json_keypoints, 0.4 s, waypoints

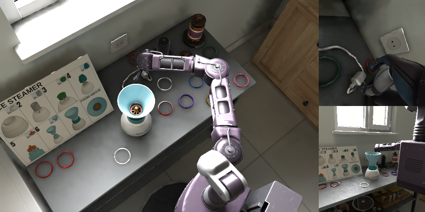R 548 -397 73, -21 -27 -94, 96 -25 -14, 52, tips 13 7 104, 20 71 106, 5 72 105, -8 34 56, -17 33 50. Base. Camera 167 222 1306, 16 -37 -91, -84 -53 7
{"arm": {"points": [573.4, -364.7, 186.1, 513.6, -387.6, 78.3, 582.9, -405.8, 68.1], "thumb": [12.8, 7.0, 104.4], "index": [19.6, 71.5, 105.6], "middle": [5.2, 72.5, 105.0], "ring": [-8.3, 33.8, 55.8], "little": [-17.3, 32.7, 50.0]}, "base": [0.0, 0.0, 0.000]}

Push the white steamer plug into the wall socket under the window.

{"arm": {"points": [572.1, -365.2, 172.4, 512.3, -388.1, 64.7, 581.5, -406.2, 54.4], "thumb": [12.9, 6.7, 104.4], "index": [19.5, 71.7, 105.6], "middle": [5.2, 72.5, 104.9], "ring": [-8.3, 33.9, 56.0], "little": [-17.0, 32.6, 49.9]}, "base": [-0.1, -0.1, 0.000]}
